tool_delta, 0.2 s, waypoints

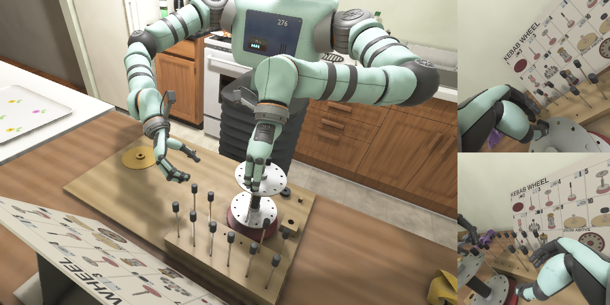R -61 391 425, 87 43 -23, -34 18 -92, 40, tips 13 13 105, 18 66 105, 3 66 105. L 73 342 350, 1 100 -6, 24 5 97, 21, tips 12 -23 105, 17 -56 106, 3 -57 106. Base. Camera 541, 5 62 78, 100 -7 0

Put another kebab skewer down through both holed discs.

R500500500500498500500t499499500i500501500m500500500 L566474500495503516501t500500500i500500500m500500500 B500500500
